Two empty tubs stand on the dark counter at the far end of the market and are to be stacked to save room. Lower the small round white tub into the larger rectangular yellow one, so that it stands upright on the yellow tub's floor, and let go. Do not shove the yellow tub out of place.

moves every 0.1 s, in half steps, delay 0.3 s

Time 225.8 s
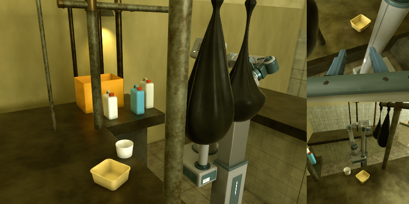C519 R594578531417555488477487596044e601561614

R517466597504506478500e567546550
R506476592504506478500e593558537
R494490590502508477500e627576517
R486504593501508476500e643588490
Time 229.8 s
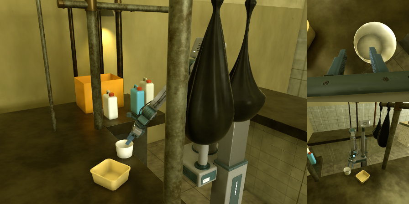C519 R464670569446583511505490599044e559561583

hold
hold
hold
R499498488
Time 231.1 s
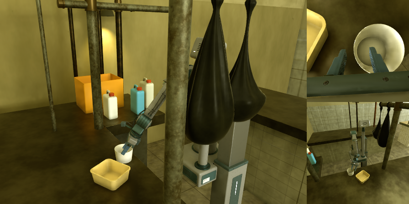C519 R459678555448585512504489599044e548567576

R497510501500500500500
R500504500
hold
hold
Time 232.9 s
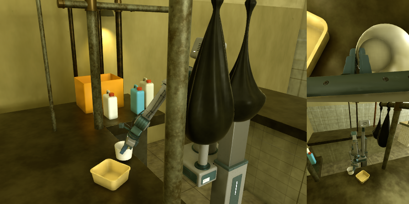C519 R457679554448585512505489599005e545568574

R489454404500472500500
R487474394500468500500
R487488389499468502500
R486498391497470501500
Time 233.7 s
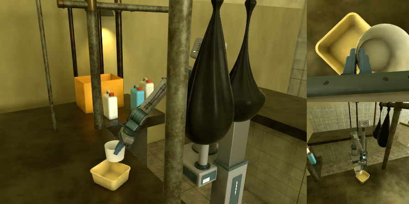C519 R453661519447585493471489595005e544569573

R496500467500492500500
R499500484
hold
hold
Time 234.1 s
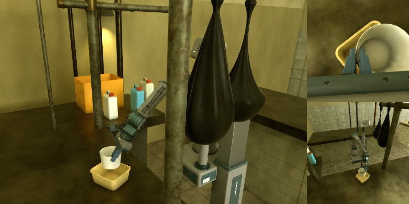C519 R451661505448584488461489591005e539573568

hold
hold
R497512501
R495528502
R495548502
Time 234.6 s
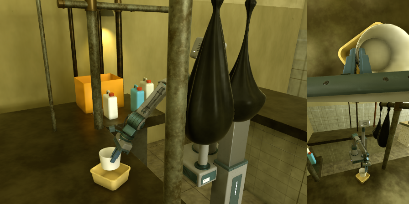C519 R451661504448585487460489591005e538574568

R497558501
R499562502
R500558500
R500550500
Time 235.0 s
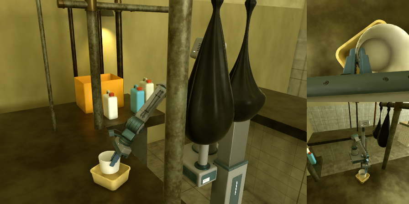C519 R450668505448585487460489591005e536575566

R503540499
R501528503
R500518500
R500510500
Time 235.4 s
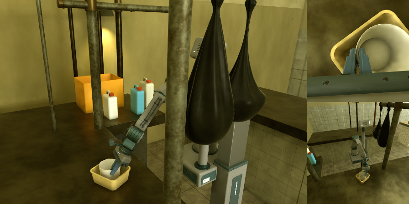C519 R450680504448585487459489591005e533579562

hold
hold
hold
R499500502497500501512
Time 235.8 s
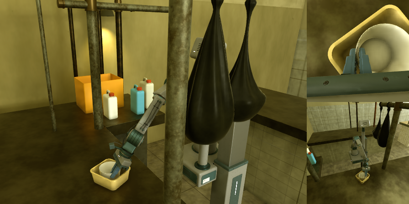C519 R450683504448585487459489591005e532581560

hold
R500500500500500500500
hold
R503494499
R504482500
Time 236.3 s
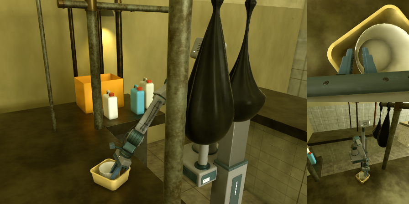C519 R450683505448584487459489591017e532581560

R508468502
R512456503
R517442506500500500540
R524428510500500500540
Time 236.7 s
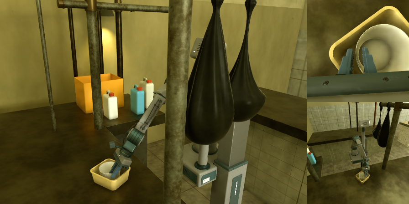C519 R451681504448584487459489591017e532580561

R530422517500500500540
R532422525500500500517e554460535
R533430532
R532440535
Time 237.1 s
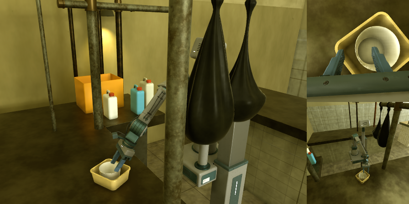C519 R455668506448584487460489591062e538575566

R525454535
R520468528
R514482518
hold
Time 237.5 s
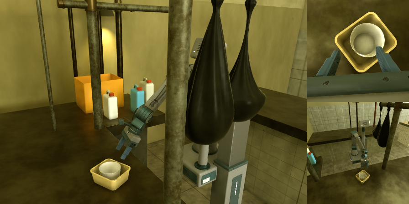C519 R461654513448584487460489591070e548567574

hold
hold
R500500500
hold
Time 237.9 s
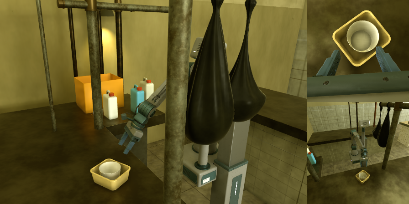C519 R464651516448584487460489591070e553564577

hold
hold
hold
hold
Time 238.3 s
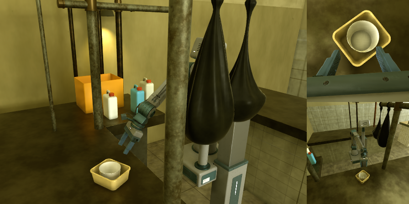C519 R463651516448584487460489591070e553564577

hold
hold
hold
hold
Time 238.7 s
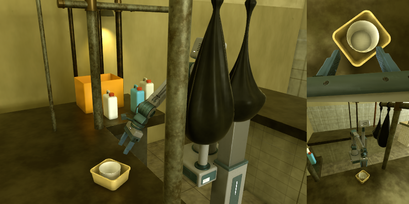C519 R463651516448584487460489591070e553564577

done
